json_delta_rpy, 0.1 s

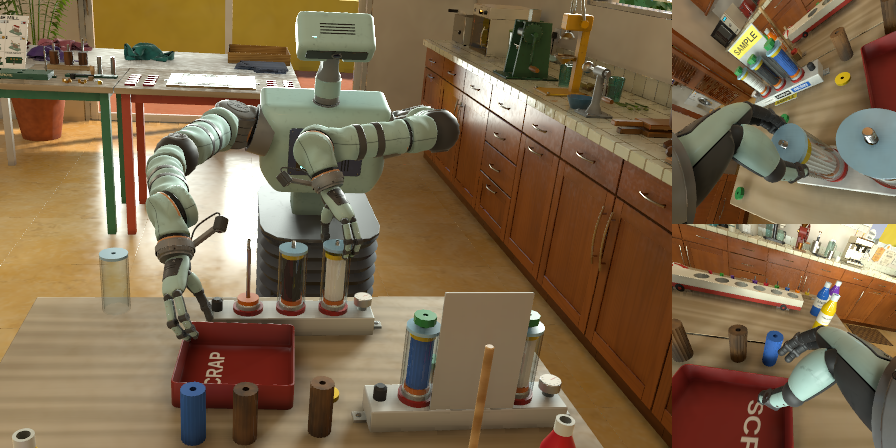R 799 -280 935, 20 46 -87, 91 -41 0, 52, tips 13 7 105, 20 71 105, 5 72 105. L 575 -27 974, 1 -2 -100, -81 -59 0, 48, tips 13 -10 105, 21 -71 106, 5 -71 105. Base. Camera 1814 -223 1518, -92 14 -37, 13 99 7

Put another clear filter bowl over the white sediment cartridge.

{"left": {"position": {"x": 0.0, "y": 0.1, "z": -3.0}, "grip": 0.41, "thumb": {"thumb_x": -0.5, "thumb_y": 5.3, "thumb_z": 2.3}, "index": {"index_x": -0.5, "index_y": -3.6, "index_z": 0.1}, "middle": {"middle_x": 0.0, "middle_y": -3.5, "middle_z": 1.8}}}
